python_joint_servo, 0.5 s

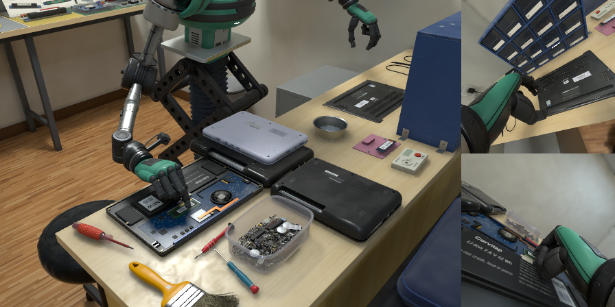R joints -15 15 52 87 108 -41 -86, 365 -601 21, 68 -12 -73, 72 -13 69, 0, tips 21 44 80, 17 48 125, 6 44 74, -10 40 66, -22 39 60. L joints 34 92 -38 137 50 -56 58, 425 287 161, 3 1 -100, -100 1 -3, 40, tips 15 -20 124, 23 -74 125, 6 -74 125, -10 -40 66, -21 -39 60. Torso joints 240. Base. Camera 871 -1137 584, -50 70 -51, 82 57 -2
right.servo_j([-0.257, 0.267, 0.904, 1.519, 1.882, -0.712, -1.509])
right.gripper.move(0.000)
right.move_thumb(0.021, 0.044, 0.080)
right.move_index(0.017, 0.048, 0.125)
right.move_middle(0.006, 0.044, 0.074)
right.move_ring(-0.010, 0.040, 0.066)
right.move_little(-0.022, 0.039, 0.060)
left.servo_j([0.591, 1.613, -0.672, 2.385, 0.873, -0.976, 1.015])
left.gripper.move(0.040)
left.move_thumb(0.015, -0.020, 0.124)
left.move_index(0.023, -0.074, 0.125)
left.move_middle(0.006, -0.074, 0.125)
left.move_ring(-0.010, -0.040, 0.066)
left.move_little(-0.021, -0.039, 0.060)
torso.move(0.240)
base.move(0.000, 0.000, 0.000)

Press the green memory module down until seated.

right.servo_j([-0.247, 0.272, 0.899, 1.506, 1.880, -0.710, -1.512])
right.move_thumb(0.021, 0.044, 0.081)
right.move_middle(0.007, 0.044, 0.075)
left.servo_j([0.591, 1.610, -0.671, 2.384, 0.873, -0.979, 1.013])
left.move_thumb(0.015, -0.019, 0.124)
left.move_index(0.023, -0.074, 0.126)
left.move_middle(0.006, -0.075, 0.125)
